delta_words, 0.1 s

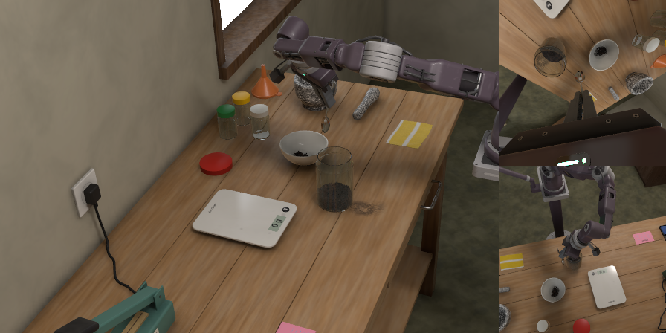R 119 949 1602, 30 89 35, -61 -10 78, 6. Camera 1203, -4 58 82, 100 7 0

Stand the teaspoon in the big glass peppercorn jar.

R right 17 near 45 tipnear 4 tipright 2 close 6
